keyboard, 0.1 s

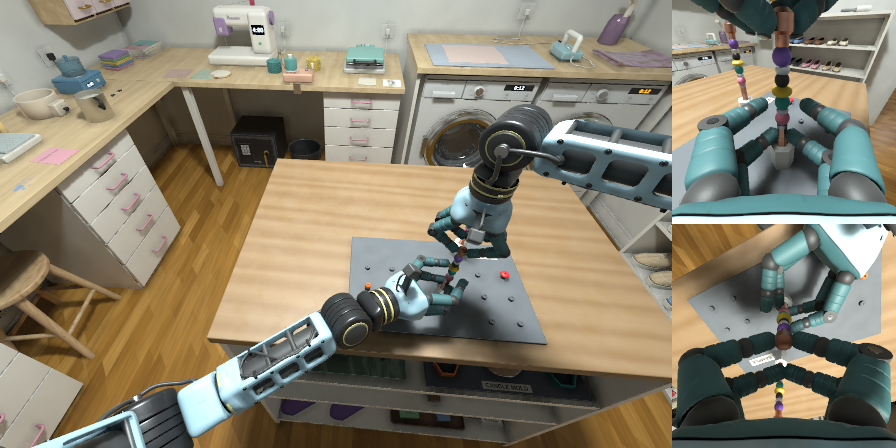R 224 411 333, 0 100 0, -90 0 45, 11, tips 19 -14 108, 19 14 108, -19 6 107, -19 -5 108. L 214 479 314, 90 11 42, 42 0 -91, 32, tips 19 24 131, 19 -24 131, -19 -13 129, -19 9 128. Base. Camera 562, 0 72 69, 100 0 0

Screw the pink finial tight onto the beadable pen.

R> a1 r1 w1 q3 z8 thumb 0 -3 -1 index 0 3 -1 middle 0 3 -1 ring 0 -3 -1 L> x1
